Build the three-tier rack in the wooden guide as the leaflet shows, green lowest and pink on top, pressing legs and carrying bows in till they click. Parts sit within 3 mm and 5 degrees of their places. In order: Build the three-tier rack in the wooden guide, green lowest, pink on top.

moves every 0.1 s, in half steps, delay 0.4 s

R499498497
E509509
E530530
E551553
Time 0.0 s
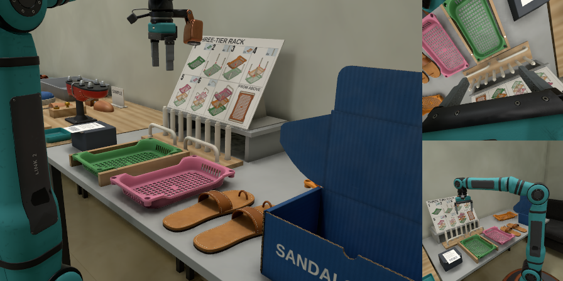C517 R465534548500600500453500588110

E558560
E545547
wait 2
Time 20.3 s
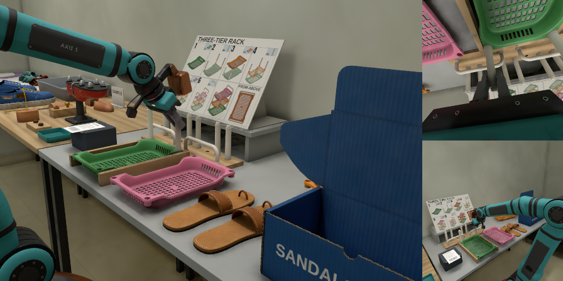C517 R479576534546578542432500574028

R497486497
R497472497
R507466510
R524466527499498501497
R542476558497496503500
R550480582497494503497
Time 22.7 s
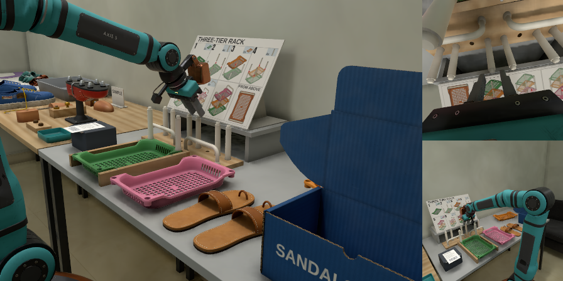C517 R492573558542580543428500570032

hold
hold
hold
R499498499500500500468
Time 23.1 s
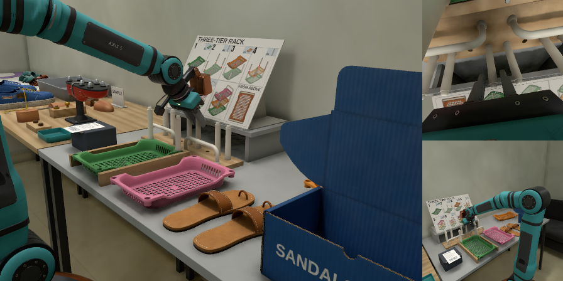C517 R493581559542580543428500569032

hold
hold
hold
hold
hold
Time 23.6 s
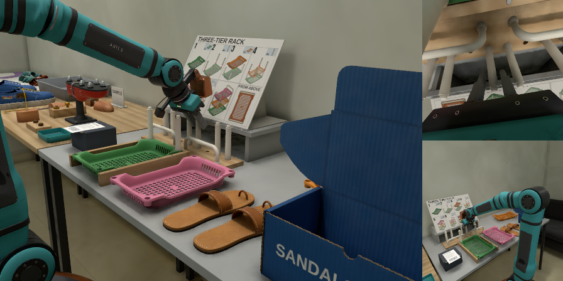C517 R493582559542580544428500569031

R499490499
R499482499
R499472499
R496464498
R482452495500498500500
R461442491501494501500
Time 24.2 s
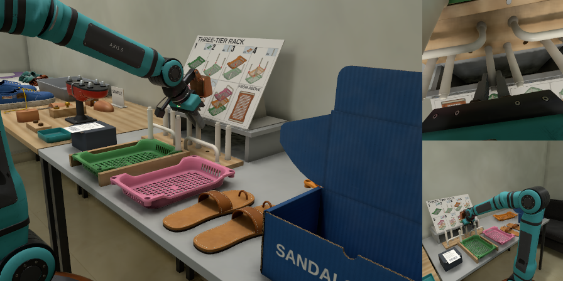C517 R493582559542580543428500569016

R431436483501490501500
R406438473501484501500
R386448461500480500500
R376460452500478500500
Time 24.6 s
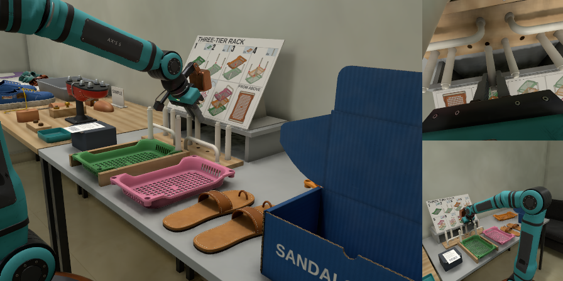C517 R492576559542580544427500569016

R371478443500478503500
R370490439500476503500
R368500437500476503500
R368506437499474503500
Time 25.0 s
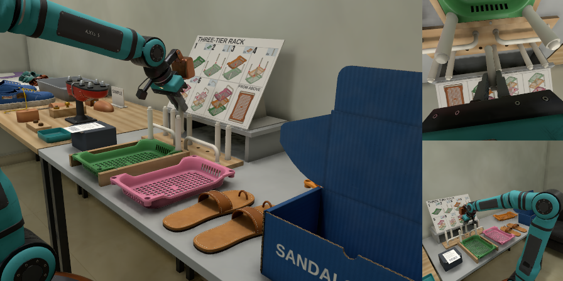C517 R477566554538579547422500562016

R366510437499474503500
R367514438499474503500
R367516437501474502500
R369516437501476502500
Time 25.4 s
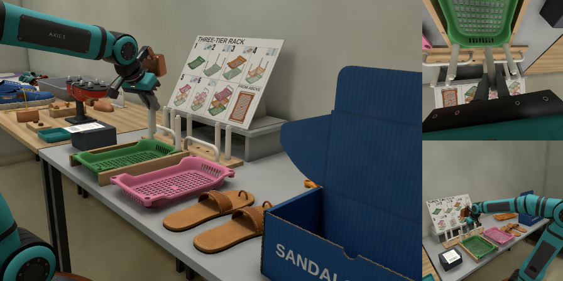C517 R456565545531580552414500552016

R370516437501476502500
R372518439499478503500
R381518443499480503500
R397516450499482503500
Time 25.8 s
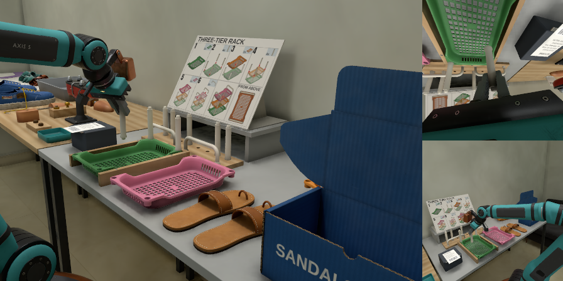C517 R434567535523580556408499539016

R422514463499486502500
R446510476501490502500
R468508487
hold
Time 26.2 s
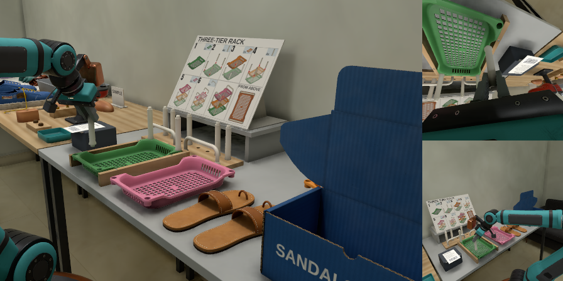C517 R414570524516580558404499528016

hold
hold
hold
hold
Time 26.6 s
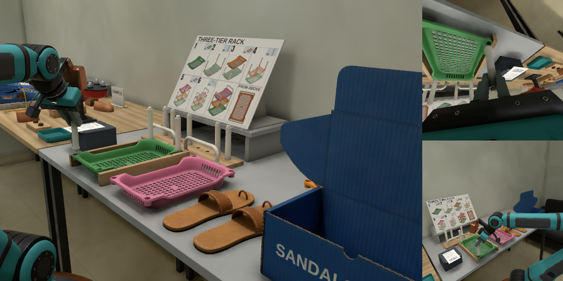C517 R405571520512580559403498522016

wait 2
R498500502
R497500505
R497502507
hold
R499500504
hold
